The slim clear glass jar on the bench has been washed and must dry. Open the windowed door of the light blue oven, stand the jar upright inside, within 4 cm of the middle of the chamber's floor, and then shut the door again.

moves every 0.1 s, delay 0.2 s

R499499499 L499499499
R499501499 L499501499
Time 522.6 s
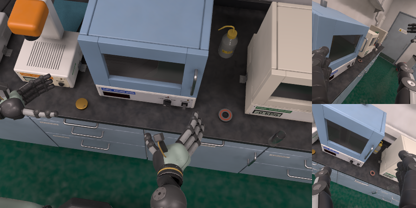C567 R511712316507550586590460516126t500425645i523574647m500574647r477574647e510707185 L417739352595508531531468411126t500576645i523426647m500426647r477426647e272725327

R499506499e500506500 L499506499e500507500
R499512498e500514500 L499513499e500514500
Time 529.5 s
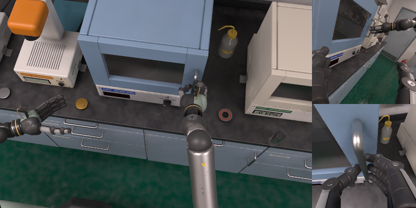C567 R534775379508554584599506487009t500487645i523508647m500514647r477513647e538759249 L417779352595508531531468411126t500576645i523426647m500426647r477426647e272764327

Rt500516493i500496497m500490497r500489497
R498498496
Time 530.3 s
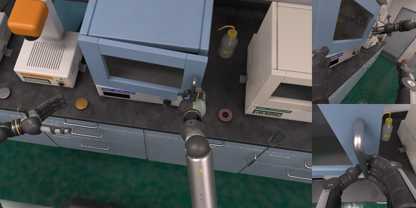C567 R532775373507556583599506488005t500490644i523502644m500513647r477512647e537756243 L417779352595508530531468411126t500576645i523426647m500426647r477426647e272764327

R480498459497492500500
R477498458497491500500
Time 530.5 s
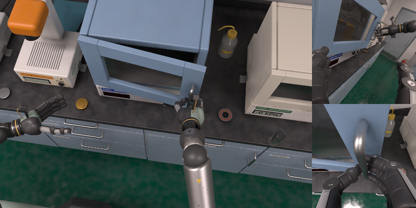C567 R528775363502559581600505494005t500490644i523502644m500512647r477512647e536751235 L417779352595508531531468411126t500576645i523426647m500426647r477426647e272764327

R474498457497491500500
R473498460497491500500
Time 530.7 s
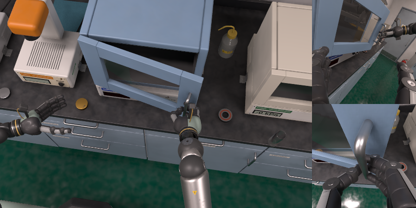C567 R524775354498561579600504499005t500490644i523502644m500512647r477511646e534747226 L417779352595508531531468411126t500576645i523426647m500426647r477426647e272764327

R472498463497491501500e485495469
R474498468498492502500
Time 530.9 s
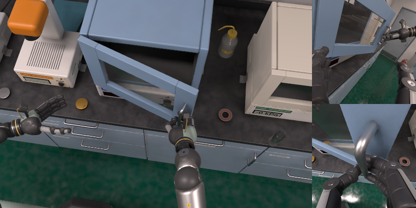C567 R519775345493563578600504506004t500490644i523502644m500512647r477510646e530742216 L417779352595508531531468411126t500576645i523426647m500426647r477426647e272764327

R476498473498493502500
R481498479499494501500
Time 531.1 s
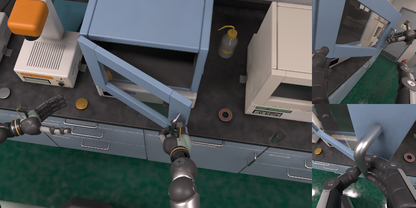C567 R513775337488565575599505512004t500490644i523502644m500511647r477510646e526741209 L417779352595508531531468411126t500576645i523426647m500426647r477426647e272764327

R487498485499495501500
R492498491t500507497m500497499r500497499
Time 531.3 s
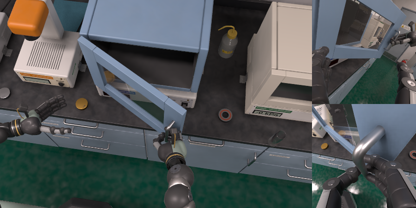C567 R508775331484566574599506516003t500490645i523502644m500510646r477510646e523740204 L417779352595508530531468411126t500576645i523426647m500426647r477426647e272764327

Rt500501500m500501500r500501500
Rt500499500i500501500
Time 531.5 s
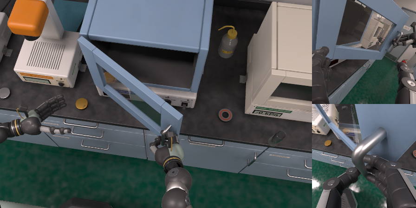C567 R505775329482566573598506519003t500490645i523502644m500510646r477510646e521740201 L417779352595508531531468411126t500576645i523426647m500426647r477426647e272764327

Rm500501500r500501500
Rt500500499i500502500m500501500r500501500
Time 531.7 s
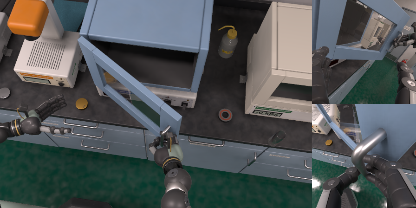C567 R505775329482566573598506519005t500489645i523502644m500511646r477510646e521740201 L417779352595508531531468411126t500576645i523426647m500426647r477426647e272764327

Rt500500499i500502500m500502500r500502500
Rt500496499i500506501m500505500r500506500
Rt500490499i500513502m500508500r500511501
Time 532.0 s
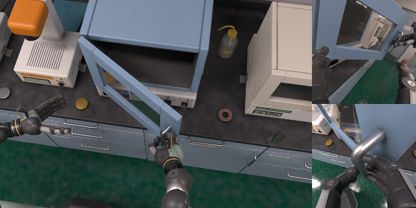C567 R505774328481566573598506519007t500487645i523503644m500512647r477511646e521740201 L417779352595508531531468411126t500576645i523426647m500426647r477426647e272764327

Rt500489500i500515502m500508500r500510501
Rt500493500i500513502m500505500r500506501
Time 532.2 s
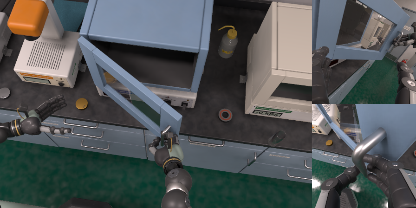C567 R505774328481566573598507519011t500486645i523506644m500515647r477514646e521740201 L417779352595508531531468411126t500576645i523426647m500426647r477426647e272764327

Rr500501500
hold
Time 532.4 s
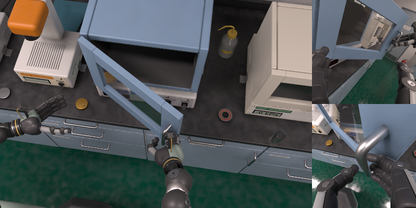C567 R505774328481566573598507519023t500479645i523515645m500520647r477521646e521740201 L417779352595508531531468411126t500576645i523426647m500426647r477426647e272764327

R500498496
R501496490i500502501
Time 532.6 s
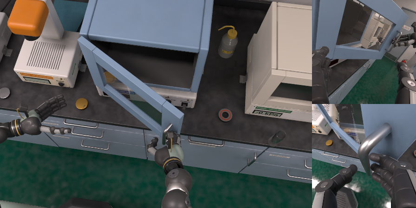C567 R505774328481566573598507519026t500478645i523519646m500521647r477522647e521740201 L417779352595508531531468411126t500576645i523426647m500426647r477426647e272764327

R505491482500500501500
R510486475499501502500i500501500
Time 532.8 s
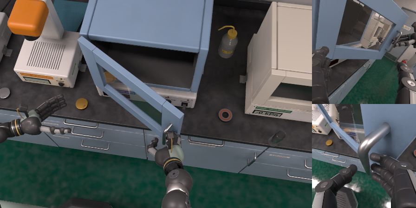C567 R506774328481566573598507519026t500478645i523520646m500521647r477521646e520740200 L417779352595508531531468411126t500576645i523426647m500426647r477426647e272764327

R517482477498502503500
R526480488497503506500
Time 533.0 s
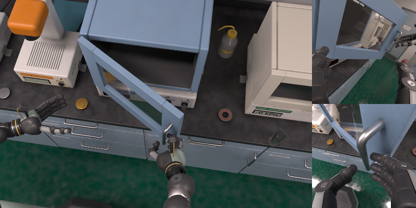C567 R507772323481566573598508519026t500477645i523521647m500521647r477521646e518740196 L417779352595508531531468411126t500576645i523426647m500426647r477426647e272764327

R534481501496505509500
R539482512496506511500
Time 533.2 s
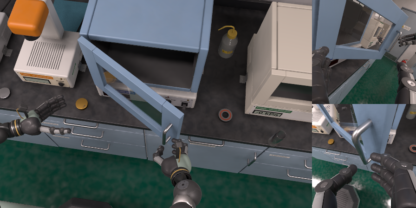C567 R512768319480567572598511517026t500477645i523521647m500521647r477521646e514739193 L416779352595508531531468411126t500576645i523426647m500426647r477426647e272764327

R541483519498505512500
R539486524500503512500
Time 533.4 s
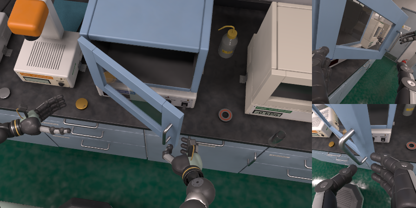C567 R520764320478567571597519512026t500477645i523521646m500521647r477521646e516737195 L416779352595508531531468411126t500576645i523426647m500426647r477426647e272764327

R534489528503501512500e523504537
R527492532505499513500e523511539
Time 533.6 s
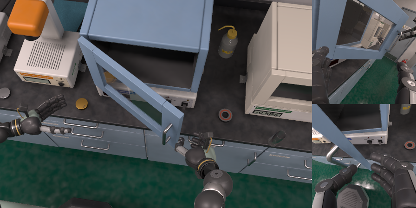C567 R529760325474566571595528509026t500477645i523521646m500521647r477521646e520734201 L417779352595508531531468411126t500576645i523426647m500426647r477426647e272764327

R514494535506496512500e521514539
R497498536506493510500e518515535
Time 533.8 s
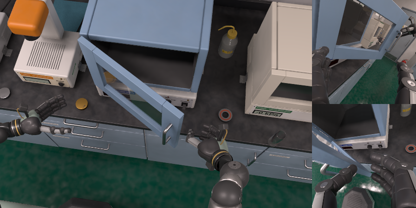C567 R536758332467561572592537510026t500477645i523521646m500521647r477521646e525735209 L417779352595508531531468411126t500576645i523426647m500426647r477426647e272764327

R482499534506492507500e512510528
R473499529505492505500e508507523
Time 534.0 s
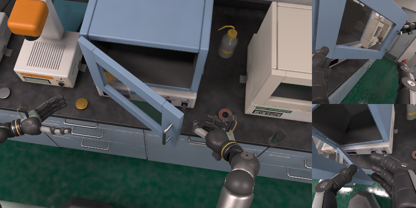C567 R538758340459555573588545516026t500477645i523521646m500521647r477521646e529738218 L417779352595508531532468411126t500576645i523426647m500426647r477426647e272765327

R470498518502494500500e504501513
R472497505498497494500e498488502
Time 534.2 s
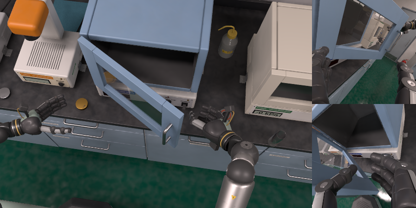C567 R534758347451550572584549523026t500477645i523521646m500521647r477521646e532740225 L417779352595508531532468411126t500576645i523426647m500426647r477426647e272764327

R472495490495500490500
R467492479493500488500
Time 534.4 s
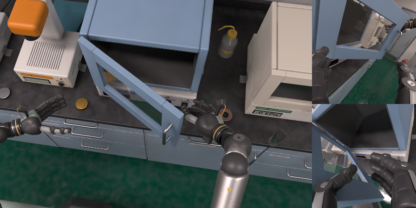C567 R527758351449550570584548527026t500477645i523521646m500521647r477521646e533740228 L417779352595508531531468411126t500576645i523426647m500426647r477426647e272764327

R464491472492499488500
R462492469492498489500
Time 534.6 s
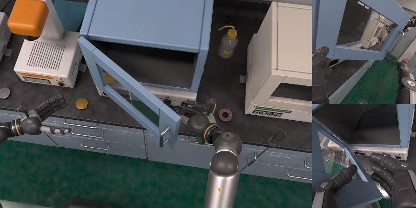C567 R521757348454557568587542524026t500478645i523521646m500521647r477521646e532736226 L417779352595508531531468411126t500576645i523426647m500426647r477426647e272764327

R461492468492497490500
R461493468492497492500
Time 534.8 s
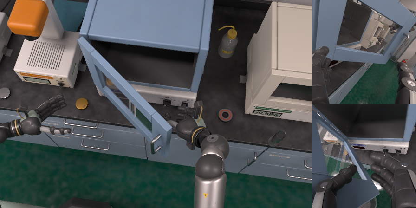C567 R513756341459565563591535523026t500478645i523521646m500521647r477521646e529731222 L417779352595508531531468411126t500576645i523426647m500426647r477426647e272764327

R460494468492497493500
R460495469493497494500
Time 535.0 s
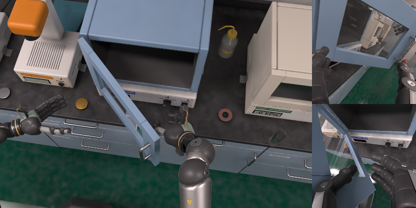C567 R505754335463572559593530523026t500478645i523521646m500521647r477521646e525726218 L417779352595508531531468411126t500576645i523426647m500426647r477426647e272764327

R461497471493496495500
R461498473493496496500
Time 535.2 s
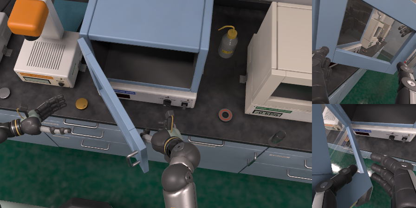C567 R496753328465577554594526523026t500478645i523521646m500521647r477521646e522723214 L417779352595508531531468411126t500576645i523426647m500426647r477426647e272764327

R462499477494496497500e499497501
R464499480495496499500e502500505
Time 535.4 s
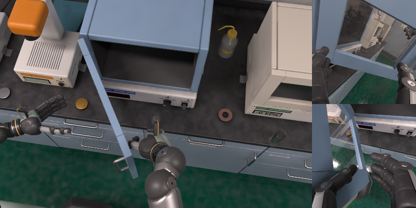C567 R488753321467581549594524524026t500478645i523521646m500521647r477521646e519720212 L417779352595508531531468411126t500576645i523426647m500426647r477426647e272764327

R474499486496497500500e500497504
R488499493498498500500e500497503
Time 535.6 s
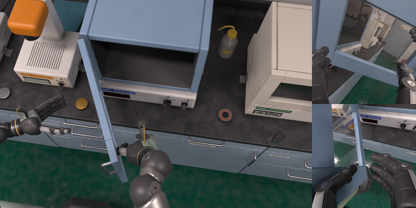C567 R480753317468584545594522526026t500478645i523521646m500521647r477521646e519719211 L416779352595508531531468411126t500576645i523426647m500426647r477426647e272764327

hold
hold
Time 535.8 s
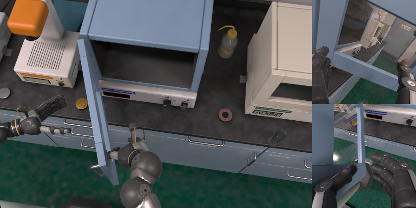C567 R475753314468585542594523526026t500477645i523521646m500521647r477521646e519719212 L417779352595508531531468411126t500576645i523426647m500426647r477426647e272764327

hold
hold
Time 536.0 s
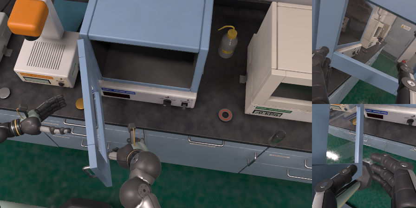C567 R475753314467585542594523527026t500477645i523521646m500521647r477521646e519719212 L416779352595508531531468411126t500576645i523426647m500426647r477426647e272764327

hold
R486499494499499499500
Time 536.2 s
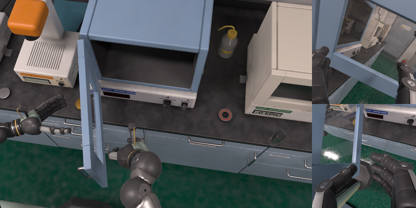C567 R475753314467585541593523527026t500477645i523521646m500521647r477521646e519719212 L417779352595508531531468411126t500576645i523426647m500426647r477426647e272764327

R475499490498498499500
R473499490498498499500
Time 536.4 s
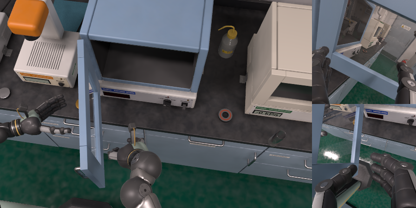C567 R475753314467585541593523527026t500478645i523521646m500521647r477521646e519719212 L417779352595508531531468411126t500576645i523426647m500426647r477426647e272764327

R477499494499499499500
R488498504501502498500
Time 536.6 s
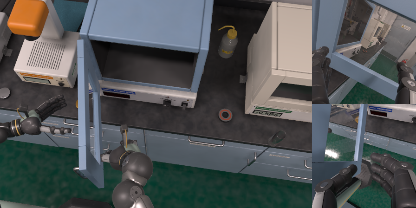C567 R469753311467586539593522528026t500477645i523521646m500521647r477521646e518718212 L417779352595508531531468411126t500576645i523426647m500426647r477426647e272764327

R502498516502506498500t500498500i500502500m500502500r500502500
R517500527503510498500t500494500i500506500m500506500r500505500
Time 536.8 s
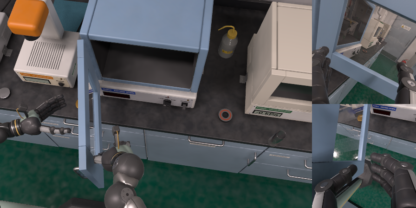C567 R464753311469587539594521528026t500477645i523521646m500521647r477521646e518716213 L416779352595508531531468411126t500576645i523426647m500426647r477426647e272764327

R529502533505512497500t500491500i500509500m500509500r500509500
R537507531505514496500t500489500i500511500m500511500r500511500
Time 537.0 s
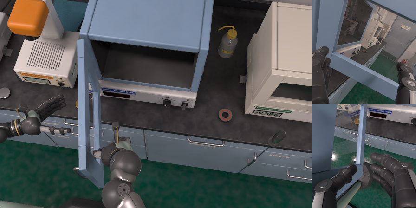C567 R466752316472586542595519523027t500477645i523522646m500522647r477522646e516713214 L416779352595508531531468411126t500576645i523426647m500426647r477426647e272764327

R541512527504515496500t500488500i500511500m500512500r500512500
R544516524504515496500t500488500i500511500m500511500r500511500
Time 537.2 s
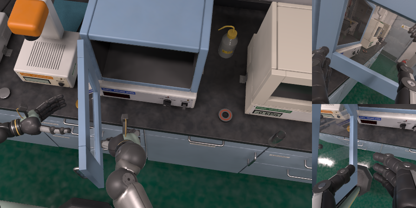C567 R471753322477586546597517517035t500473645i523526647m500526647r477525647e515710217 L416779352595508531531468411126t500576645i523426647m500426647r477426647e272764327

R544518521503514495500
R545520520503515495500
